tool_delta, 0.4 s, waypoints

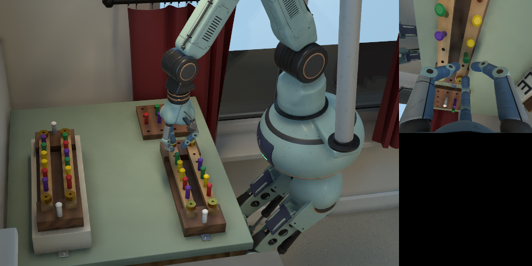R -9 1043 1379, 0 100 0, -100 0 7, 26, tips 0 -20 146, 18 10 146, -18 11 146. Base. Camera 1155, 3 59 81, 100 -5 0

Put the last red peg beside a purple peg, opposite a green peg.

R364572508500499524499t500500500i501500500m501500500 B500500500
